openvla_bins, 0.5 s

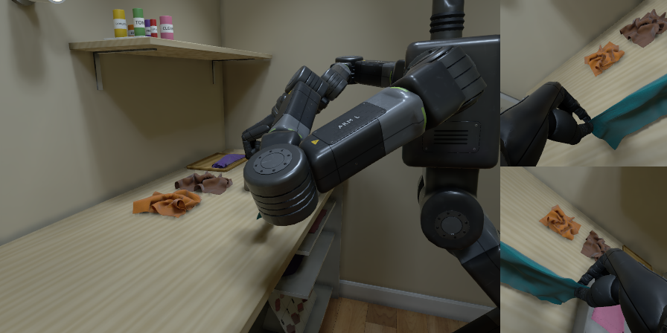R 115 -53 1100, -6 98 21, -92 -14 36, 0, tips 15 38 125, 17 52 126, 7 45 63, -10 43 56, -22 42 51. L 24 1 881, -2 95 31, 93 14 -35, 0, tips 15 -36 125, 17 -49 125, 6 -45 63, -10 -43 56, -22 -42 51. Base. Camera 1191, -2 -97 -24

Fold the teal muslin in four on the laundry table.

132 145 131 129 129 126 0 128 128 128 128 128 128 128 128 128 128 128 128 128 128 128 131 145 131 128 128 127 0 128 128 128 128 128 128 128 128 128 128 128 128 128 128 128 128 128 128
